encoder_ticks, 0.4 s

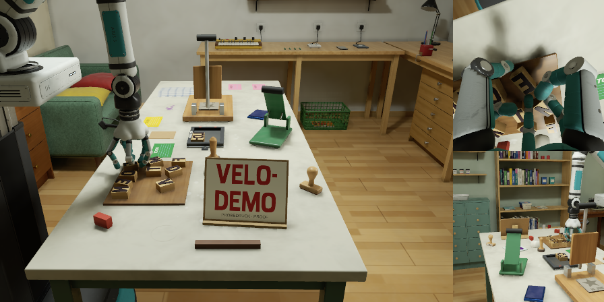R joints 0 38 138 1 4 -22, 376 0 33, 0 0 -100, 93 36 0, 49, tips 0 -54 147, 25 -8 109, 13 18 146, -13 18 147, -25 -8 108. Torso joints 766. Base. Camera 688 -1095 558, -2 91 -40, 100 2 0
2049,2484,3618,2057,2088,1797,49,0,-54,147,25,-8,109,13,18,146,-13,18,147,-25,-8,108,766,0,0,2048

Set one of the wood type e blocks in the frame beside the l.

2049,2484,3618,2056,2088,1798,22,0,-43,147,26,-8,109,9,13,146,-8,13,147,-25,-8,108,766,0,0,2048
